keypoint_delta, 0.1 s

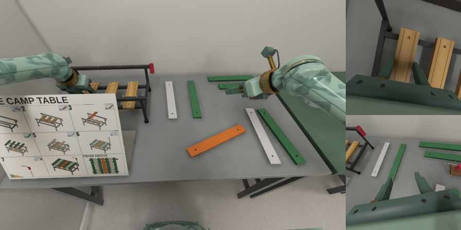R 235 349 409, -34 71 62, 88 0 48, 59. L -398 452 493, -2 93 36, 100 0 4, 49. Base. Camera 540, 0 78 63, 100 0 0

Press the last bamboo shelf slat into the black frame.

R500500500 L500515500490501498510501499 B500500500
